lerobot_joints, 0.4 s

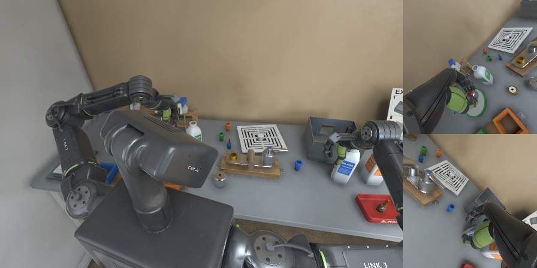R joints 85 73 -65 93 90 -73 -2, 507 -400 155, -1 -1 -100, 94 35 -1, 32, tips 15 23 124, 24 70 125, 7 71 126, -10 40 66, -21 39 60. L joints 118 53 -80 123 87 -95 69, 407 179 253, -1 0 -100, -100 0 1, 17, tips 15 -27 124, 24 -60 125, 5 -60 125, -10 -43 56, -22 -41 51. Torso joints 276. Base. Camera -156 -188 716, 72 32 -61, 36 -93 -5
{"right_j1.pos": 85.0, "right_j2.pos": 73.4, "right_j3.pos": -65.3, "right_j4.pos": 92.8, "right_j5.pos": 89.9, "right_j6.pos": -73.5, "right_j7.pos": -1.8, "right_grip.pos": 33, "right_thumb_x.pos": 14.8, "right_thumb_y.pos": 23.5, "right_thumb_z.pos": 124.4, "right_index_x.pos": 24.0, "right_index_y.pos": 70.0, "right_index_z.pos": 125.3, "right_middle_x.pos": 6.5, "right_middle_y.pos": 71.0, "right_middle_z.pos": 125.7, "right_ring_x.pos": -9.9, "right_ring_y.pos": 39.8, "right_ring_z.pos": 66.5, "right_little_x.pos": -21.0, "right_little_y.pos": 38.7, "right_little_z.pos": 60.0, "left_j1.pos": 118.0, "left_j2.pos": 53.2, "left_j3.pos": -79.8, "left_j4.pos": 122.8, "left_j5.pos": 87.4, "left_j6.pos": -95.3, "left_j7.pos": 69.2, "left_grip.pos": 18, "left_thumb_x.pos": 15.5, "left_thumb_y.pos": -27.4, "left_thumb_z.pos": 124.5, "left_index_x.pos": 24.1, "left_index_y.pos": -59.5, "left_index_z.pos": 125.3, "left_middle_x.pos": 5.3, "left_middle_y.pos": -60.1, "left_middle_z.pos": 124.8, "left_ring_x.pos": -10.4, "left_ring_y.pos": -42.9, "left_ring_z.pos": 55.9, "left_little_x.pos": -21.9, "left_little_y.pos": -41.4, "left_little_z.pos": 51.2, "t1.pos": 275.6, "forward.pos": 0.0, "left.pos": 0.0, "turn_left.pos": 0.0}

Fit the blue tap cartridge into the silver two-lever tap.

{"right_j1.pos": 87.2, "right_j2.pos": 62.3, "right_j3.pos": -67.2, "right_j4.pos": 95.6, "right_j5.pos": 85.1, "right_j6.pos": -74.3, "right_j7.pos": 7.8, "right_grip.pos": 33, "right_thumb_x.pos": 15.0, "right_thumb_y.pos": 22.8, "right_thumb_z.pos": 124.3, "right_index_x.pos": 23.9, "right_index_y.pos": 70.5, "right_index_z.pos": 125.2, "right_middle_x.pos": 6.5, "right_middle_y.pos": 71.0, "right_middle_z.pos": 125.7, "right_ring_x.pos": -9.9, "right_ring_y.pos": 40.3, "right_ring_z.pos": 66.0, "right_little_x.pos": -20.8, "right_little_y.pos": 38.6, "right_little_z.pos": 60.0, "left_j1.pos": 118.1, "left_j2.pos": 53.1, "left_j3.pos": -79.8, "left_j4.pos": 122.8, "left_j5.pos": 87.5, "left_j6.pos": -95.3, "left_j7.pos": 69.2, "left_grip.pos": 3, "left_thumb_x.pos": 16.5, "left_thumb_y.pos": -45.4, "left_thumb_z.pos": 119.5, "left_index_x.pos": 22.1, "left_index_y.pos": -49.4, "left_index_z.pos": 121.6, "left_middle_x.pos": 5.8, "left_middle_y.pos": -53.0, "left_middle_z.pos": 121.4, "left_ring_x.pos": -10.6, "left_ring_y.pos": -43.3, "left_ring_z.pos": 55.6, "left_little_x.pos": -21.4, "left_little_y.pos": -41.3, "left_little_z.pos": 51.2, "t1.pos": 275.7, "forward.pos": -0.1, "left.pos": 0.1, "turn_left.pos": 0.0}
